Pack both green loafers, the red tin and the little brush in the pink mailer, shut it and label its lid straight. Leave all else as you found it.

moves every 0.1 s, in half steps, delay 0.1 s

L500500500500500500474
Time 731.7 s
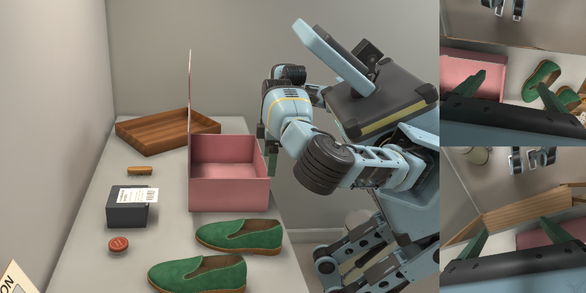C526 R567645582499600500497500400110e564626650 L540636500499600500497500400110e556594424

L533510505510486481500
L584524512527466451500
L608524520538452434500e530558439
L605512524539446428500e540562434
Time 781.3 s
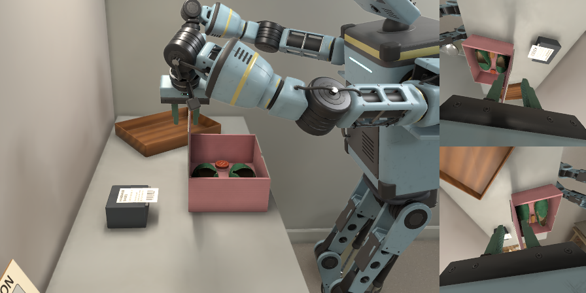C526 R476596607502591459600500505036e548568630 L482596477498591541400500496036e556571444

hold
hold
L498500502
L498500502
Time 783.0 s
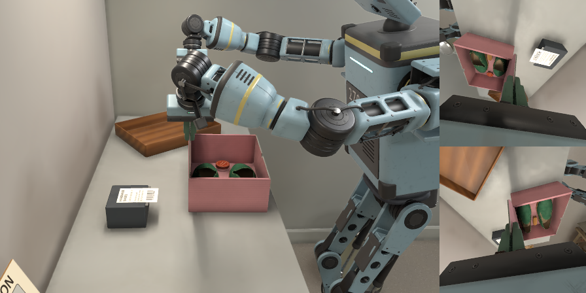C526 R478608599500591460600500500003e550580635 L485608482495591541401500488003e559581438

R541506486498554498500 L538504514500444498500
R538504482498554498500e539516552 L534504519502442498500
R536504478498552498500e532508543 L530504521500444498500
R536504474498552498500 L527504526500444498500
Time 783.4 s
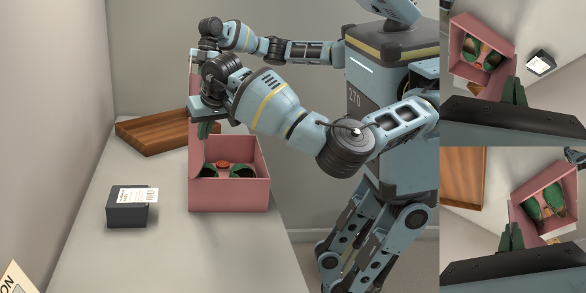C526 R486608597483591463592501461003e560586649 L493609484479591536413499451003e566587426

R533504471498552498500 L527504528500444496500
R531502467500552498500 L523504530500442496500
R527502465500552498500 L521504532500442496500e489494515
R523502464500552500500 L517504534500444496500
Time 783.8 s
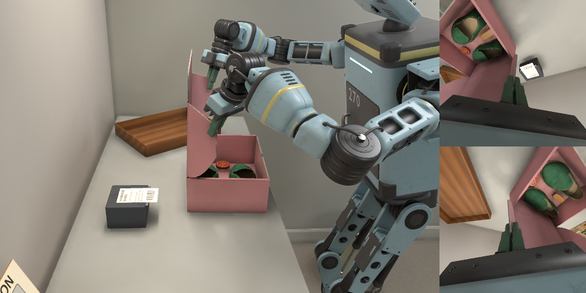C526 R493608593470591472569500427003e564587654 L499609490466591525440499420003e568589425

R520502462500552500500 L513504535500444496500
R516502458500552500500 L509506535500444496500
R512502457500552500500 L506506538502444496500
R508502457500554500500 L502506538502442496500
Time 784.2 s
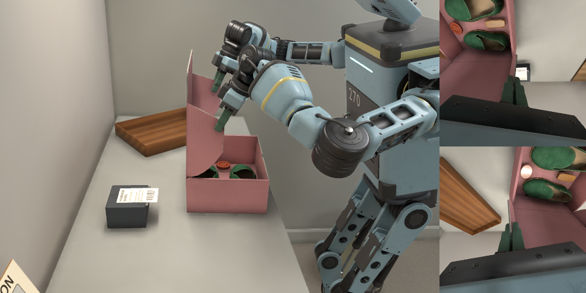C526 R497609586462591486534500406003e561587650 L503608498459591509477499403003e563588431

R508504459500550502500 L499508536502446498500e469484555
R526518473498532518500 L520522522499464514500e491488511
R549536489496510539500e532530539 L547540508499484534500e515514472
R562548500496500547500 L560552500496496545500
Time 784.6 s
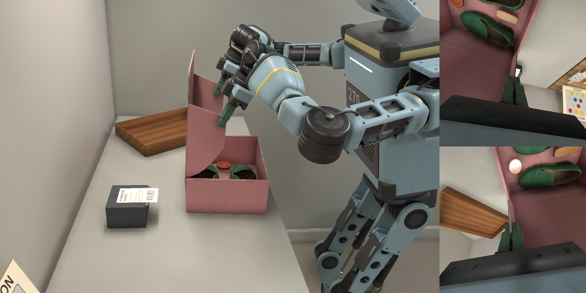C526 R500610578454589500499500400003e556589643 L505610505452588494512500401003e558585439

R561552504496498547500 L558556502496498545500
R551558505496498547500 L548558501496498545500e525562488
R545560504496498545500e549542533 L542560502494500543500
R540560502496498541500e547542526 L536560501494500539500
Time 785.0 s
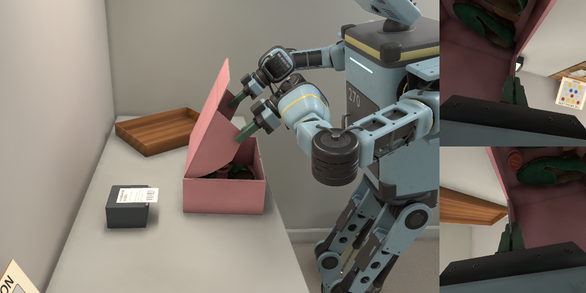C526 R513621579424565499500498400003e567599654 L517621506424565493512503401003e564596433

R534562503496496539500e550548519 L532560497494502539500
R529564505498494540500e552552517 L526564496492502539500
R525566506498494540500e549550511 L520566496490502539500
R520564504499494536500 L514560497491500537500
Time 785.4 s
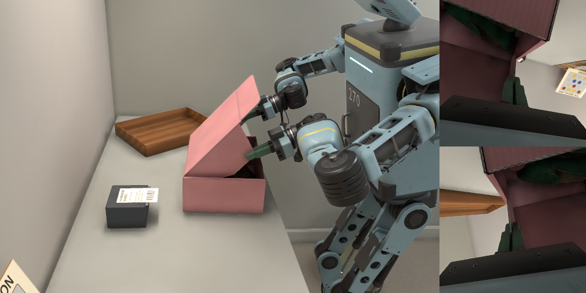C526 R520633580407538497502498400003e577609658 L524634506407537493509503400003e570608432

R514540501500494520500 L506534497494498521500
L500510498497496506500
hold
hold
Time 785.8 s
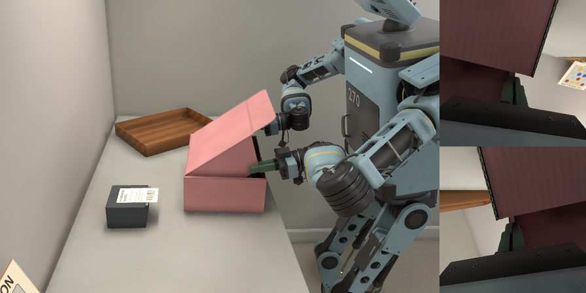C526 R522641580402520496504499400003e583616658 L527642506402520495506502400003e572614433

R500500500500500500500
hold
L494496499
hold
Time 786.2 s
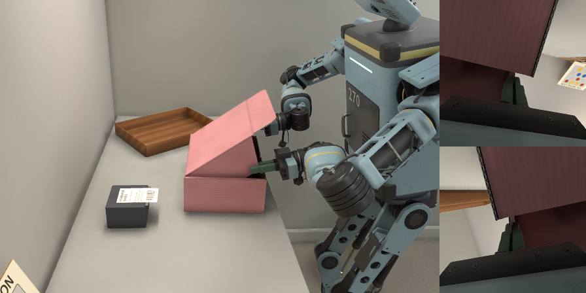C526 R522641580402520497503499400003e582617657 L527643506402520494506502400003e573614433

R500500500500500500500
hold
hold
hold
R500500500500498500513 L494496499498496500513
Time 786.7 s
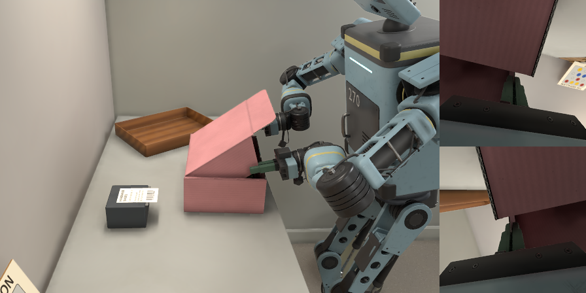C526 R522641580402520498502499400003e582617657 L527643506402520495506502400003e573614433

hold
hold
hold
R498500502 L500500500
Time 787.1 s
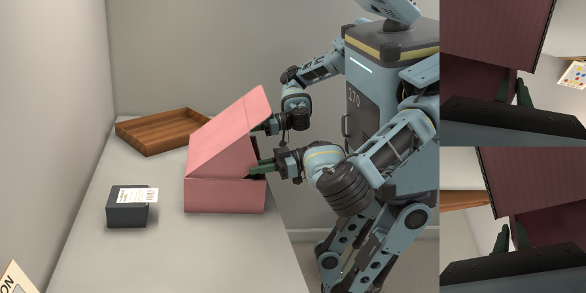C526 R522641580402520497503499400016e582617657 L527642505402520493507502400016e572614433

R514500503500488500500 L516496502500508500500
R538496502500474498500 L537492505500520500500
R555492503498470498500 L551488503500526500500e516480460
R555490505498470500520 L555488503500528500512e518476458
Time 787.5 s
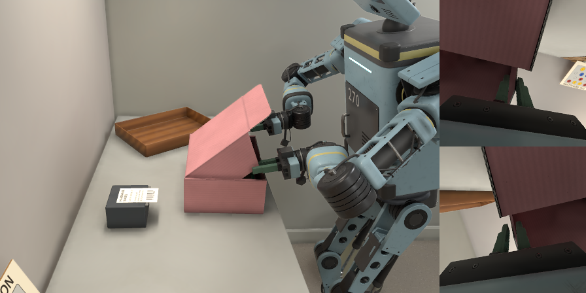C526 R527641581403521485515499401016e588611665 L532641506402520502498501400016e575612428

R532484523502466502500 L534484481498532502500e532454431
R507474550504460502500 L509476449496536502500e558420396
R487462557514454503500 L483478431491534507500e574408392
R468454541535448509500 L449492431476522518500e556430432
